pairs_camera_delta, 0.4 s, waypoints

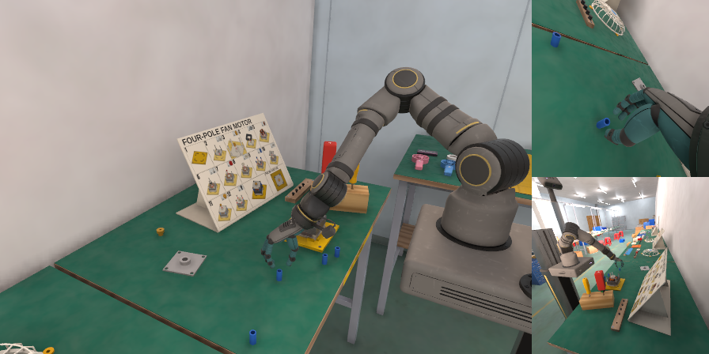R 35 206 854, -1 92 40, -100 0 -2, 27, tips 13 20 104, 20 59 105, 5 59 105. Base. Camera 577, 1 -92 -40

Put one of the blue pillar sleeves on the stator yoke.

position x=-3 y=+27 z=+5 rotation rx=-0.4 ry=-0.1 rz=+0.3 thumb thumb_x=+0 thumb_y=+0 thumb_z=+0 index index_x=+0 index_y=+0 index_z=+0 middle middle_x=+0 middle_y=+0 middle_z=+0
